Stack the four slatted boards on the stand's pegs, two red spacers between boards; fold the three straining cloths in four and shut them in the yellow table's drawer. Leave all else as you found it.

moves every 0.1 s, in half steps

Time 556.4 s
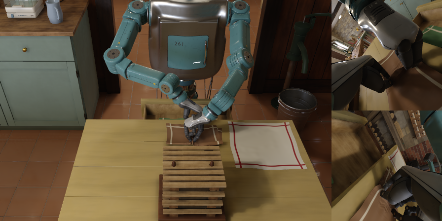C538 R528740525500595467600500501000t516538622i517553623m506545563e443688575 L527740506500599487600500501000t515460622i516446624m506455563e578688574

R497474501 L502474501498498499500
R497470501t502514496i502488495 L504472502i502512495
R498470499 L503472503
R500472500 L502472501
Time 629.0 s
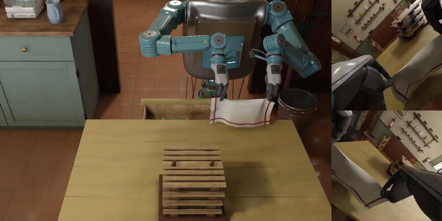C538 R551705532499600490501490400000t515540623i517553624m507545563e478666573 L600705532500600490498510599000t515460623i517446624m506455563e655699588

B500440499
B500442499
B500447500
B500455500
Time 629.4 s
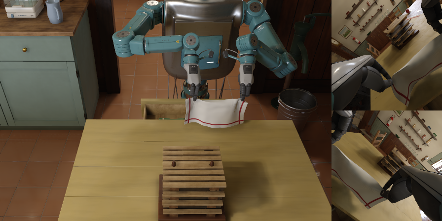C538 R525705531500600490501490400000t515540623i517553624m507545563e452666572 L574705532500600490499510599000t515460623i517446624m506455563e629699587

B500465499
B500477499
B500490500
hold
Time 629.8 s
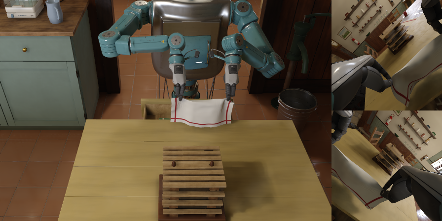C538 R513705531500600490501490400000t515540623i517553624m507545563e441666572 L562705531500600490499510600000t515460623i517446624m506455563e617699587

hold
hold
hold
hold
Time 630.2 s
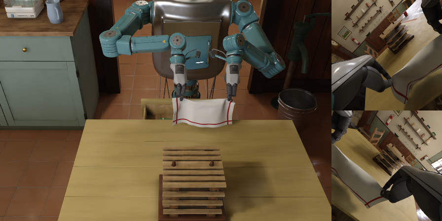C538 R514705531499600490501490400000t515540623i517553624m507545563e441666572 L563705531500600490499510599000t515460623i517446624m506455563e618699587

hold
hold
hold
hold
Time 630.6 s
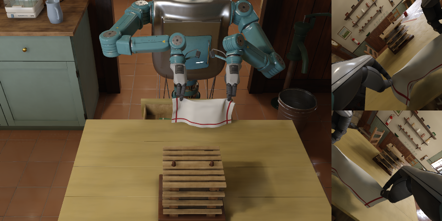C538 R514705531499600490501490400000t515540623i517553624m507545563e441666572 L563705531500600490499510600000t515460623i517446624m506455563e618699587

hold
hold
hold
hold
